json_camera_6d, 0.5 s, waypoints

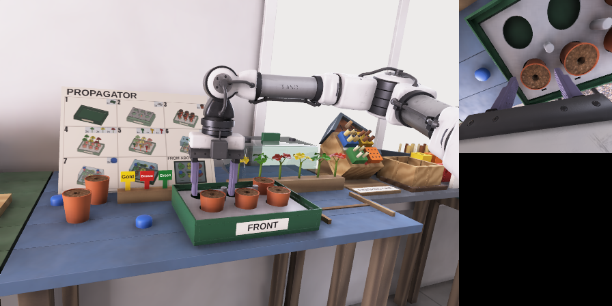R -35 78 659, -7 98 21, 98 3 22, 69. Base. Camera 301, 8 -97 -21
{"arm": {"position": [-0.035, 0.078, 0.659], "rotation": [-0.206, -0.217, 0.954, 0.976, 0.029, 0.217], "gripper": 0.069}, "base": [0.000, 0.000, 0.000]}

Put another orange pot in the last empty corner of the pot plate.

{"arm": {"position": [-0.110, 0.024, 0.642], "rotation": [-0.206, -0.217, 0.954, 0.976, 0.029, 0.218], "gripper": 0.076}, "base": [0.000, 0.000, 0.000]}
